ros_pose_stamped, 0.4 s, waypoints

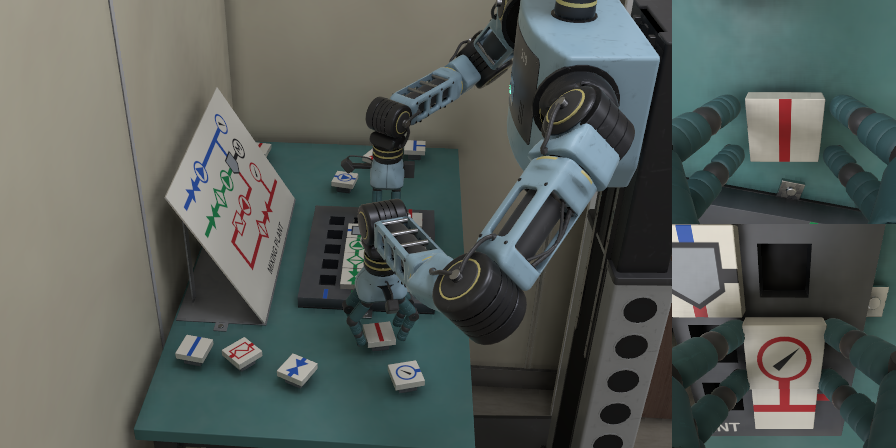R 318 -208 826, 0 0 -100, -6 -100 0, 42, tips 19 -29 130, 19 30 131, -19 29 131, -19 -29 131. L 338 138 819, 0 0 -100, 98 18 0, 54, tips 19 36 131, 19 -34 131, -19 -35 131, -19 35 131. Base. Camera 384 1282 1808, 2 -83 -56, -100 -2 -1
right_pose: {position: {x: 0.3181, y: -0.2082, z: 0.8258}, orientation: {x: 1.000, y: -0.028, z: -0.001, w: 0.001}}
right_gripper: {position: 0.0425}
right_thumb: {thumb_x: 0.0186, thumb_y: -0.0289, thumb_z: 0.1303}
right_index: {index_x: 0.0186, index_y: 0.0298, index_z: 0.1310}
right_middle: {middle_x: -0.0186, middle_y: 0.0293, middle_z: 0.1309}
right_ring: {ring_x: -0.0186, ring_y: -0.0295, ring_z: 0.1307}
left_pose: {position: {x: 0.3385, y: 0.1383, z: 0.8189}, orientation: {x: 0.639, y: 0.769, z: 0.003, w: 0.001}}
left_gripper: {position: 0.0537}
left_thumb: {thumb_x: 0.0189, thumb_y: 0.0356, thumb_z: 0.1314}
left_index: {index_x: 0.0186, index_y: -0.0343, index_z: 0.1306}
left_middle: {middle_x: -0.0186, middle_y: -0.0350, middle_z: 0.1309}
left_ring: {ring_x: -0.0186, ring_y: 0.0351, ring_z: 0.1309}
base: {forward: 0.0000, left: 0.0000, turn_left: 0.000}

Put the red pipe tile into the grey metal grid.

right_pose: {position: {x: 0.3178, y: -0.2084, z: 0.8199}, orientation: {x: 1.000, y: -0.028, z: -0.001, w: 0.001}}
right_gripper: {position: 0.0275}
right_thumb: {thumb_x: 0.0186, thumb_y: -0.0135, thumb_z: 0.1261}
right_index: {index_x: 0.0186, index_y: 0.0040, index_z: 0.1225}
right_middle: {middle_x: -0.0186, middle_y: 0.0035, middle_z: 0.1223}
right_ring: {ring_x: -0.0186, ring_y: -0.0052, ring_z: 0.1229}
left_pose: {position: {x: 0.3389, y: 0.1386, z: 0.8165}, orientation: {x: 0.639, y: 0.769, z: 0.003, w: 0.000}}
left_gripper: {position: 0.0536}
left_thumb: {thumb_x: 0.0189, thumb_y: 0.0355, thumb_z: 0.1315}
left_index: {index_x: 0.0186, index_y: -0.0346, index_z: 0.1306}
left_middle: {middle_x: -0.0186, middle_y: -0.0347, middle_z: 0.1309}
base: {forward: -0.0001, left: -0.0001, turn_left: 0.000}
